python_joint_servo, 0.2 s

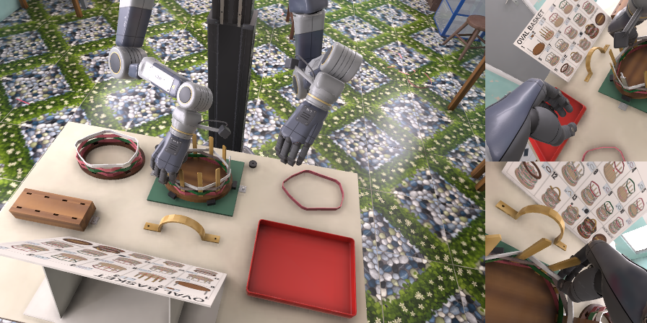R joints 12 26 -66 87 -13 -89 61, 473 -53 76, -4 -17 -98, 98 -20 0, 0, tips 15 40 124, 21 52 126, 4 53 124, -13 48 121, -28 50 109. L joints 49 20 -33 115 37 -100 -28, 434 238 217, 0 0 -100, -86 50 0, 17, tips 15 -31 124, 21 -63 126, 4 -63 126, -13 -64 121, -27 -66 109. Torso joints 660. Base. Camera 977 170 813, -63 -5 -77, -16 98 7
right.servo_j([0.211, 0.457, -1.144, 1.511, -0.235, -1.555, 1.058])
right.gripper.move(0.000)
right.move_thumb(0.015, 0.040, 0.124)
right.move_index(0.021, 0.052, 0.126)
right.move_middle(0.004, 0.053, 0.124)
right.move_ring(-0.013, 0.048, 0.121)
right.move_little(-0.028, 0.050, 0.109)
left.servo_j([0.860, 0.352, -0.580, 2.009, 0.643, -1.740, -0.493])
left.gripper.move(0.017)
left.move_thumb(0.015, -0.031, 0.124)
left.move_index(0.021, -0.063, 0.126)
left.move_middle(0.004, -0.063, 0.126)
left.move_ring(-0.013, -0.064, 0.121)
left.move_little(-0.027, -0.066, 0.109)
torso.move(0.660)
base.move(0.000, 0.000, 0.000)

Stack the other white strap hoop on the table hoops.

right.servo_j([0.230, 0.446, -1.166, 1.560, -0.273, -1.563, 1.035])
right.move_thumb(0.017, 0.056, 0.118)
right.move_index(0.020, 0.042, 0.122)
right.move_middle(0.004, 0.050, 0.124)
left.servo_j([0.860, 0.351, -0.580, 2.010, 0.643, -1.740, -0.493])
left.move_thumb(0.015, -0.031, 0.125)
left.move_index(0.021, -0.064, 0.125)
left.move_middle(0.004, -0.063, 0.125)
left.move_little(-0.027, -0.065, 0.109)
